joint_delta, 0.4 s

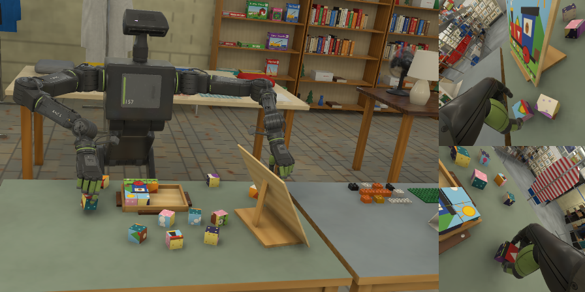R joints 90 44 -103 88 59 -50 41, 608 -227 53, 4 -13 -99, 97 25 1, 22, tips 15 20 124, 15 72 125, 6 43 70, -10 41 62, -21 40 56. L joints 97 69 -108 85 75 -45 32, 560 447 72, -1 0 -100, -99 -12 1, 33, tips 15 -13 124, 15 -80 126, 7 -43 74, -10 -40 66, -22 -39 59. Torso joints 322. Base. Camera 2012 -311 742, -89 32 -33, 30 95 11

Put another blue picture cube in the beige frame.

R543501524524607493377485t500503500i500496499m500500501r500500500l500500500 L502500501500502497498499t500500500i500499500m500500500r500500500l500500499 T498 B500500500
